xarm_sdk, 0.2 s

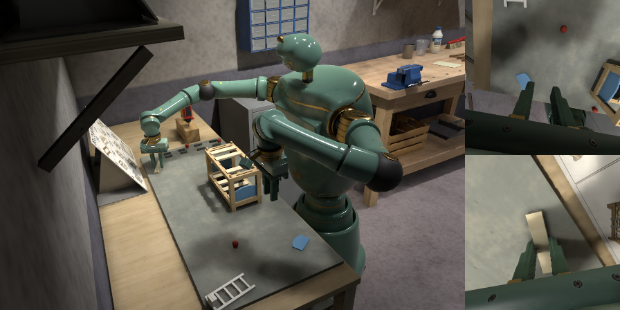R 663 -328 26, 0 -1 -100, 91 -41 0, 21. L 462 309 199, 0 0 -100, 0 -100 0, 27. Base. Camera 852 991 763, -33 -81 -48, -91 41 -7
right.set_servo_cartesian([663.1, -327.8, 25.8, 179.9, 0.3, 65.7])
right.set_gripper_position(161)
left.set_servo_cartesian([462.0, 308.7, 198.5, 179.9, 0.1, -0.2])
left.set_gripper_position(207)
base.move(0.0, 0.0, 0.0)

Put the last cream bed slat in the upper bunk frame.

right.set_servo_cartesian([661.9, -326.9, 38.1, 179.9, 0.3, 65.7])
right.set_gripper_position(0)
left.set_servo_cartesian([461.7, 308.6, 198.7, 179.9, 0.1, -0.2])
base.move(-0.1, 0.0, 0.0)
